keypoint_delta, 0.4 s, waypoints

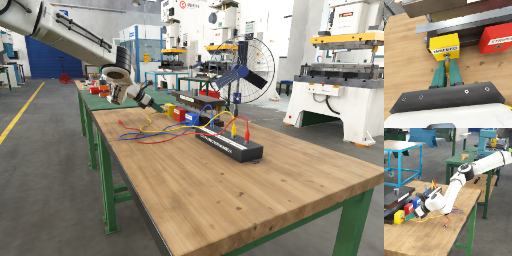R -170 256 1234, 70 60 39, 49 0 -87, 13. Base. Camera 295, 0 28 96, 100 -1 0

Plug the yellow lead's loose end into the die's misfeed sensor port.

R514500506504499490492499513 B500500500
